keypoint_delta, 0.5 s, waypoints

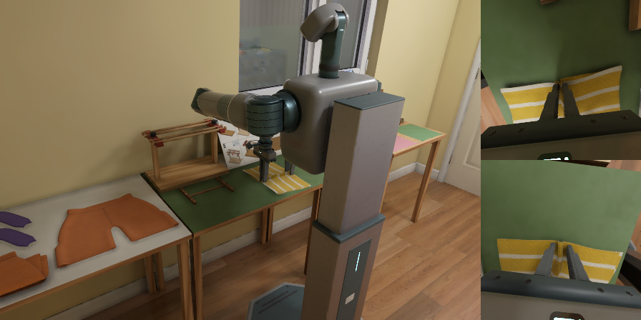R 268 828 1581, 0 100 0, 53 0 -85, 28. L 128 828 1494, 1 100 1, -52 0 85, 12. Base. Camera 1622, 1 44 90, 100 -2 0

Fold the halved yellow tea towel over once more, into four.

R497470497504500491487501518 L495471496501499496491500513 B500500500
